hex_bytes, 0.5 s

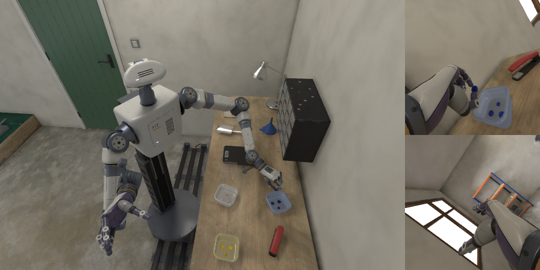R -222 572 253, 70 -16 -70, -72 -16 -68, 96, tips 15 -12 123, 21 106 124, 4 106 125, -13 107 122, -28 104 102. L 359 1063 676, 40 81 -43, -55 58 60, 7, tips 18 -31 107, 18 -61 108, 7 -44 67, -10 -41 60, -21 -40 54. Base. Camera 1188, -3 68 73, 100 5 0

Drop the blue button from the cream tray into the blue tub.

80080080080080080000080080080080080080080080080080080080080080080081081FAE27877FF805FFF800800800800800800800800800800800800800800800800800800
